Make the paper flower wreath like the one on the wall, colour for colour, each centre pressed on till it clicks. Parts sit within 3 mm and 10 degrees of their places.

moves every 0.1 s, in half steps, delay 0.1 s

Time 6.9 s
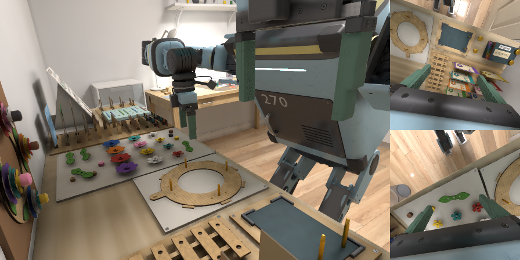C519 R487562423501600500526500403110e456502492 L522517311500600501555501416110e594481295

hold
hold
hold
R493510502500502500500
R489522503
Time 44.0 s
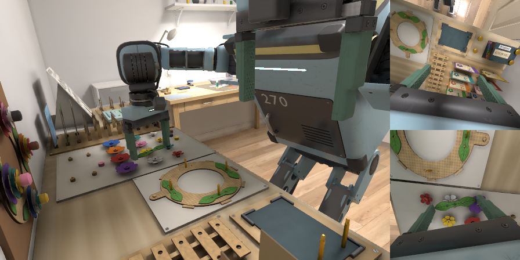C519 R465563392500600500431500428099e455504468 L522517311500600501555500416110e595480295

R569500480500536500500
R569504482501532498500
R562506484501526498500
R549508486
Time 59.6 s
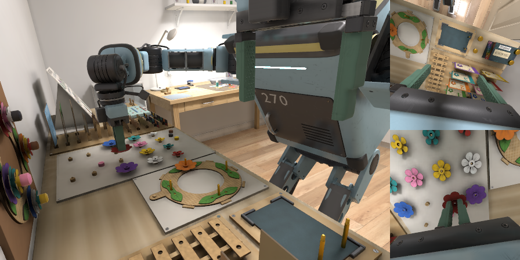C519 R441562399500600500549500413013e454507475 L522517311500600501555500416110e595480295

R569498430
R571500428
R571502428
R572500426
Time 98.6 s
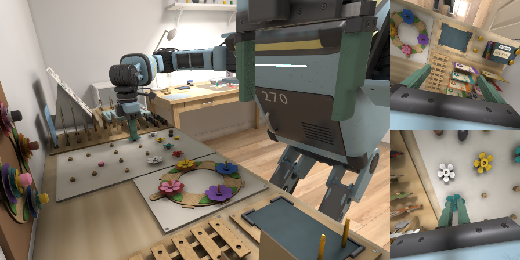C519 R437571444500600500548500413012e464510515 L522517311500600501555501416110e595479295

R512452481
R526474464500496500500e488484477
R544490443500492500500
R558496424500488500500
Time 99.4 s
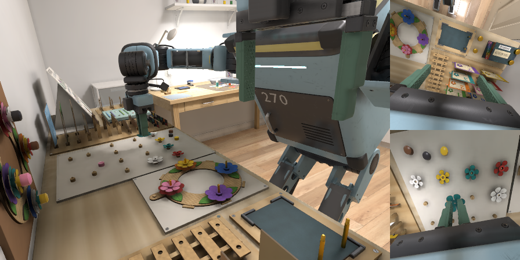C519 R453562422500600500557500418012e457506499 L522517311500600501555500416110e595480295

R566500412499488497500
R565502414498488499500
R563500413500486500500e499492403
R563500413500486500500
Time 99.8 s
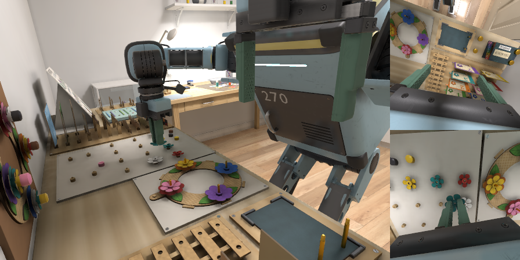C519 R467562403500600500564500423012e454505478 L522517311500600501555500416110e595479295

R566500412500488500500
R566502412500488500500
R564498411498486499500
R566500412498486499500
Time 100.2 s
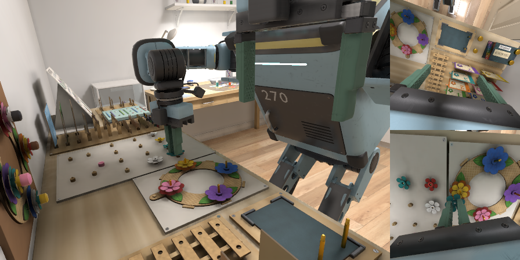C519 R481562384500600501571501430012e457504456 L522517311500600501555500416110e595479294

R565500414498486499500e539496403
R563500415500488500500
R559502420499490502500
R552504428497492501500
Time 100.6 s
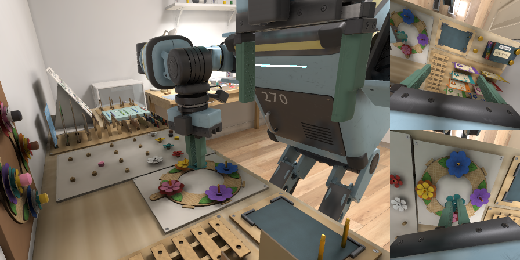C519 R495562365500600501578500438012e465504435 L522517311500600501555500416110e595480295

R537508451
R522508469498498499500
R509504486
hold
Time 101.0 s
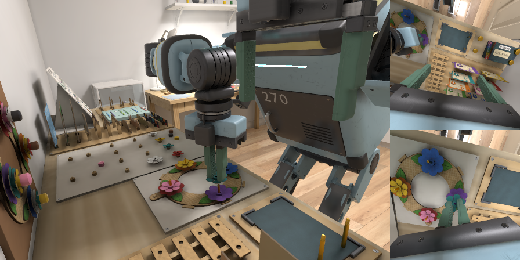C519 R503563354500600500581500441012e473506424 L522517311500600501555500416110e595479295

hold
hold
R498504499
R498508499
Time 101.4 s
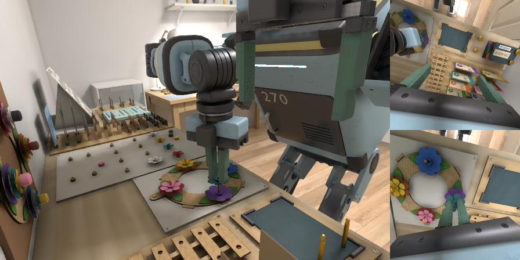C519 R503563353500600500581500441012e473506423 L522517311500600501555500416110e595479295

R500512500
R500516500
R500522500
R500524500
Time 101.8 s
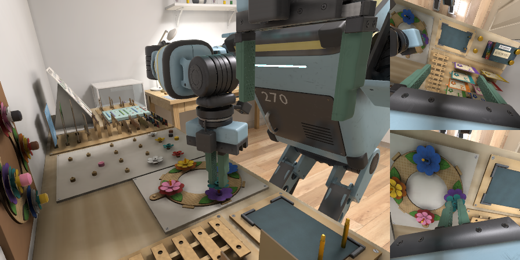C519 R503566353500600500581500441012e473507423 L522517311500600501555501416110e595480295

R500518500
R500510500
R500504500
hold
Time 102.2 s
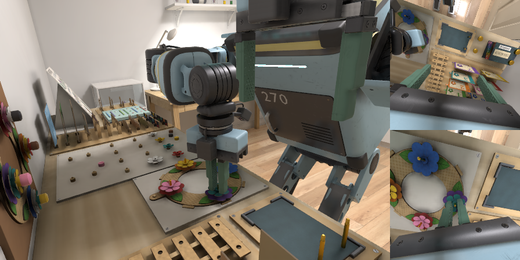C519 R503570353500600500581500441012e473509423 L522517311500600501555501416110e595480295

hold
R500500500500500500507
hold
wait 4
R500486500
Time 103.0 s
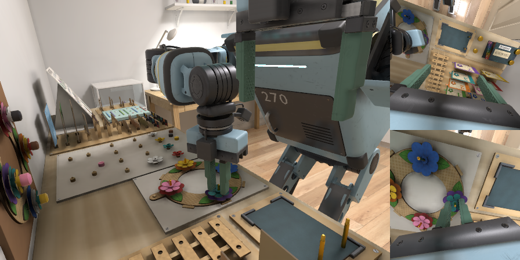C519 R503570353500600500581500441019e473509423 L522517311500600501555501416110e595480295

R500460500
R491456508500502500500
R478476522500506500500
R461494542502514501500
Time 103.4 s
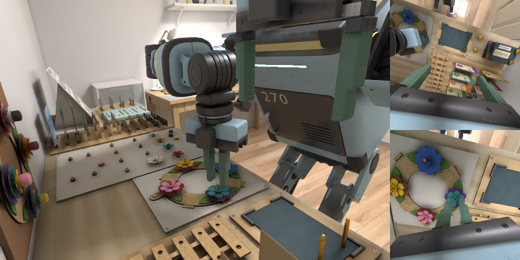C519 R503563353500600500580500441019e473506424 L522517311500600501555501416110e595479295

R445500562500520500500
R433500573500522500500
R430500576501524498500e457492583
R430500574503524499500
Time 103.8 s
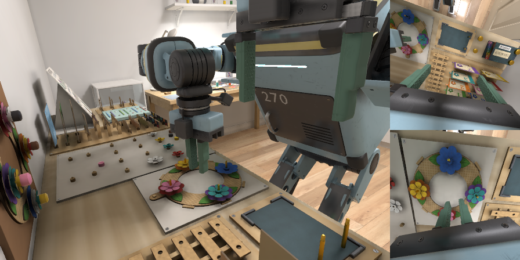C519 R492563366500600499572500431019e464506437 L522517311500600501555501416110e595480295

R430500574500524500500
R432502575500524500500
R431500577500524500500
R438504568502520501500
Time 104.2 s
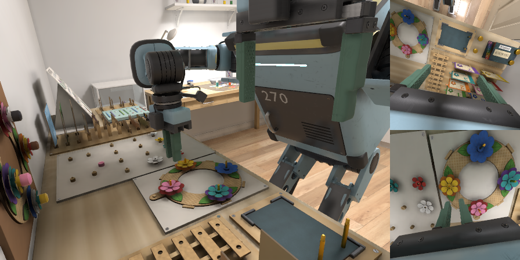C519 R477563382500600499558499419019e457505456 L522517311500600501555501416110e595479294

R446512558502514501500
R459516544500508500500
R474516529
R484512516
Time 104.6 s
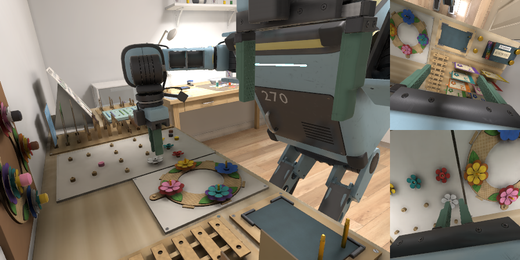C519 R465565395500600500549500413019e454506470 L522517311500600501555501416110e595479295

hold
hold
hold
hold
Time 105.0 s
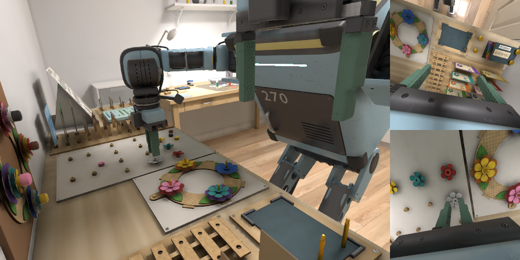C519 R463566397500600500548500413019e454507473 L522517311500600501555501416110e595479295

R500508500
R501514498
R501518498
R500518500
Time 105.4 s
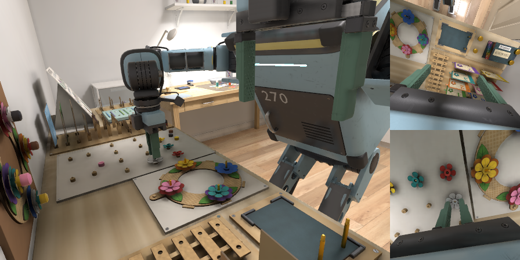C519 R463568397500600500548500413019e454508473 L522517311500600501555500416110e595479295

R500516500
R500508500
hold
R500502500500500500497
hold
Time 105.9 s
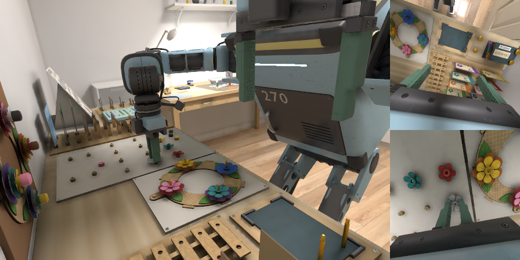C519 R463571397500600500548500413019e454510472 L522517311500600501555500416110e595479295

hold
R500500500500500500497
hold
R500502500500500500497
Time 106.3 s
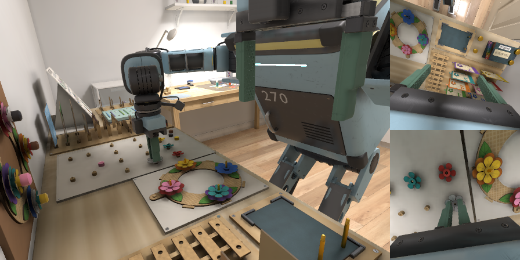C519 R463571397500600500548500413014e454510472 L522517311500600501555501416110e595479295

hold
hold
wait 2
R500474500e500478500
R503448499
